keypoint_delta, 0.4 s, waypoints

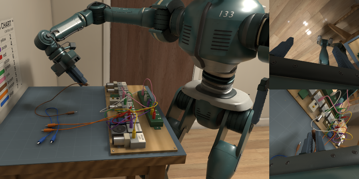R -191 321 846, 66 75 -4, 70 -64 -31, 10. L 309 217 372, 0 100 0, -72 0 69, 110. Base. Camera 444, 2 37 93, 100 -5 0

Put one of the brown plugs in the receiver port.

R524495514515487511499499545 L499500501 B500500500
